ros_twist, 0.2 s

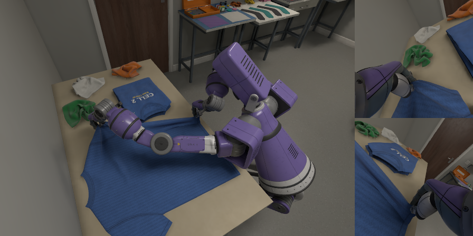R 393 73 861, 5 -2 -100, 94 -35 6, 0, tips 14 45 121, 19 59 125, 5 58 124, -12 54 122. L 706 480 882, -1 0 -100, -99 -13 1, 0, tips 11 -57 117, 23 -56 125, 4 -63 130, -13 -50 122. Base. Camera -39 762 1697, 44 -53 -73, -76 -65 2

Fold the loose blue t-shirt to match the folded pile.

right_twist: {linear: {x: 0.000, y: 0.000, z: 0.000}, angular: {x: 0.00, y: 0.00, z: 0.00}}
right_gripper: {position: 0.000}
right_thumb: {thumb_x: 0.000, thumb_y: 0.000, thumb_z: 0.000}
right_index: {index_x: 0.000, index_y: 0.000, index_z: 0.000}
right_middle: {middle_x: 0.000, middle_y: 0.000, middle_z: 0.000}
right_ring: {ring_x: 0.000, ring_y: 0.000, ring_z: 0.000}
left_twist: {linear: {x: -0.005, y: 0.000, z: -0.037}, angular: {x: 0.00, y: 0.07, z: 0.00}}
left_gripper: {position: 0.000}
left_thumb: {thumb_x: 0.000, thumb_y: 0.000, thumb_z: 0.000}
left_index: {index_x: 0.000, index_y: 0.000, index_z: 0.000}
left_middle: {middle_x: 0.000, middle_y: 0.000, middle_z: 0.000}
left_ring: {ring_x: 0.000, ring_y: 0.000, ring_z: 0.000}
cmd_vel: {linear: {x: 0.000, y: 0.000}, angular: {z: 0.00}}
